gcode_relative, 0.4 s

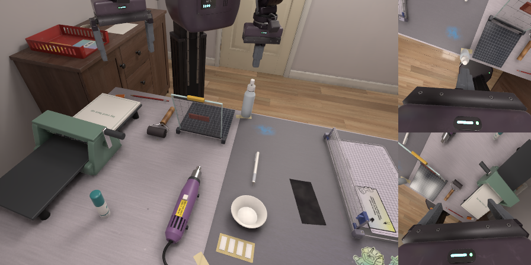R 403 -425 316, 0 0 -100, 0 -100 0, 110. L 446 -22 218, 0 0 -100, -50 -87 0, 0. Camera 995 -544 564, -64 36 -67, 47 88 2

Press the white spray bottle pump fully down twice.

T2 G91 G1 X1.8 Y-1.6 Z-41.6
